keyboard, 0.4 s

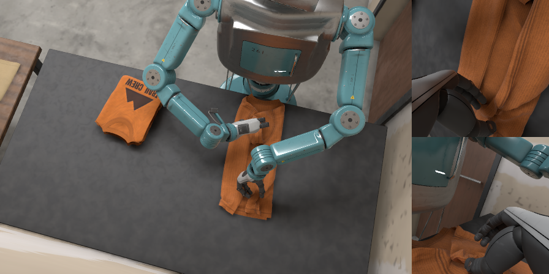R 155 1471 536, 35 84 42, 93 -37 -3, 33, tips 15 23 124, 21 71 126, 4 71 125. L 144 1478 267, 34 75 -56, 80 -55 -24, 33, tips 15 -23 124, 21 -71 125, 4 -71 126. Base. Camera 1528, -2 95 31, 100 2 0

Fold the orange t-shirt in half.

R> a40 r37 s9 k6 e4 j7 x1 L> d24 r42 w26 i6 q5 j10 x1
